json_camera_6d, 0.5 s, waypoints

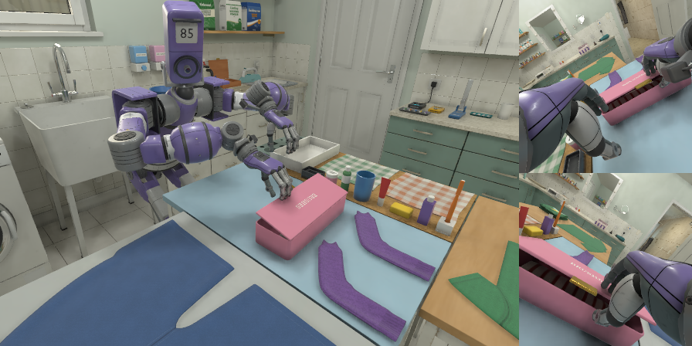R 59 58 862, 30 92 25, 71 -4 -70, 39, tips 15 19 124, 21 73 125, 4 73 125, -12 75 121. L 73 -83 1018, 5 97 23, -75 -12 66, 60, tips 15 -9 125, 21 -84 125, 4 -84 125, -13 -84 122. Base. Camera 542, 3 -89 -45
{"right": {"position": [0.059, 0.058, 0.862], "rotation": [0.634, -0.387, 0.669, 0.712, -0.045, -0.701], "gripper": 0.039, "thumb": [0.015, 0.019, 0.124], "index": [0.021, 0.073, 0.125], "middle": [0.004, 0.073, 0.125], "ring": [-0.012, 0.075, 0.121]}, "left": {"position": [0.073, -0.083, 1.018], "rotation": [-0.664, 0.205, -0.719, -0.746, -0.117, 0.655], "gripper": 0.060, "thumb": [0.015, -0.009, 0.125], "index": [0.021, -0.084, 0.125], "middle": [0.004, -0.084, 0.125], "ring": [-0.013, -0.084, 0.122]}, "base": [0.000, 0.000, 0.000]}

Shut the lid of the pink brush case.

{"right": {"position": [0.052, 0.090, 0.884], "rotation": [0.635, -0.387, 0.669, 0.715, -0.033, -0.698], "gripper": 0.040, "thumb": [0.015, 0.019, 0.124], "index": [0.021, 0.074, 0.126], "middle": [0.004, 0.075, 0.126], "ring": [-0.012, 0.075, 0.122]}, "left": {"position": [0.073, -0.082, 1.018], "rotation": [-0.665, 0.204, -0.718, -0.745, -0.113, 0.658], "gripper": 0.059, "thumb": [0.015, -0.009, 0.125], "index": [0.021, -0.083, 0.125], "middle": [0.004, -0.084, 0.125], "ring": [-0.013, -0.084, 0.122]}, "base": [0.000, 0.000, 0.000]}
